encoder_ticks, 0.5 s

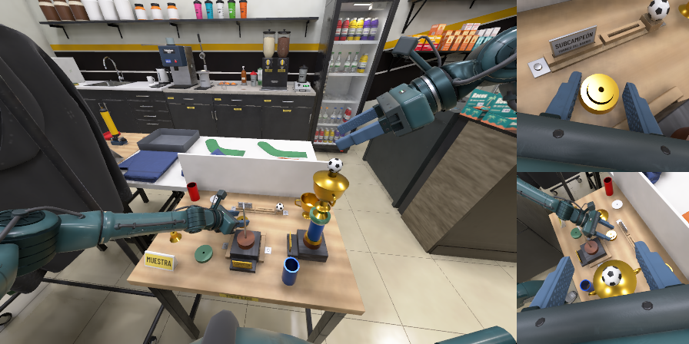R joints 93 81 -60 116 -60 70 -16, 416 -246 417, 42 64 -64, 84 -54 0, 74. L joints 77 22 -115 80 47 -8 -142, 563 -24 31, 44 -66 -61, -83 -56 0, 50. Torso joints 394. Base. Camera 116 -15 559, 81 -14 -57, -17 -99 0
3106,2966,1361,3370,1367,2849,1866,74,2928,2300,739,2954,2588,1952,437,50,394,0,0,2048

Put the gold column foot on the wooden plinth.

3106,2966,1362,3370,1367,2849,1866,74,2924,2294,738,2944,2587,1955,438,22,394,0,0,2048
